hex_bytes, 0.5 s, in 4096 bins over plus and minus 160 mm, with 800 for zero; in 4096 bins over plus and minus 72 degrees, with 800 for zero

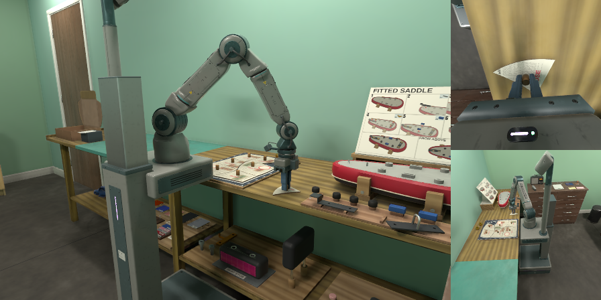R 226 399 1115, 0 100 0, 63 0 78, 15. Base. Camera 421, -1 22 98, 100 3 0

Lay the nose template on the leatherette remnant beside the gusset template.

93698D5458037FDAE9FFF800800800
